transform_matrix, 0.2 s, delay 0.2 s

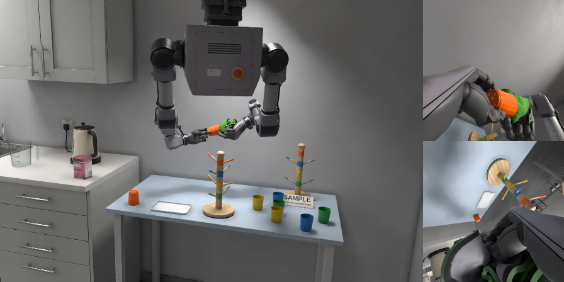R 499 -83 1157, 33 94 -9, -74 19 -65, 7, tips 15 30 125, 21 52 126, 5 52 127, -11 40 66, -27 37 60. L 538 -28 1158, -31 -93 19, -95 31 -1, 42, tips 17 -18 125, 23 -75 125, 5 -75 126, -12 -43 56, -28 -40 51. Base. Camera -1498 201 1568, 97 -11 -22, -11 -99 3
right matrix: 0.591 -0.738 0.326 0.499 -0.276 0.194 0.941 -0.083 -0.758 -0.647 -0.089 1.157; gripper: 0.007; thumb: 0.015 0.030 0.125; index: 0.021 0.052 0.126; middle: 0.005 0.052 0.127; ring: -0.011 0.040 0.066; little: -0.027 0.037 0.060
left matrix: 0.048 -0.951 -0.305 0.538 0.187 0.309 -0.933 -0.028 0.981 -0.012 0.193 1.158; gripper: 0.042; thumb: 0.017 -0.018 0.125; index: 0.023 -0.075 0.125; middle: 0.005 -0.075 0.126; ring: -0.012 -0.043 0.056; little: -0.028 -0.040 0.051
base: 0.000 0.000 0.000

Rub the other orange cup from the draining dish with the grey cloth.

right matrix: 0.593 -0.711 0.377 0.496 -0.279 0.258 0.925 -0.096 -0.755 -0.654 -0.045 1.159; gripper: 0.000; thumb: 0.016 0.045 0.122; index: 0.020 0.042 0.122; middle: 0.005 0.041 0.122; ring: -0.011 0.040 0.061; little: -0.027 0.037 0.055
left matrix: 0.046 -0.951 -0.307 0.538 0.185 0.310 -0.933 -0.027 0.982 -0.014 0.190 1.158; gripper: 0.027; thumb: 0.019 -0.050 0.115; index: 0.022 -0.057 0.122; middle: 0.005 -0.058 0.120
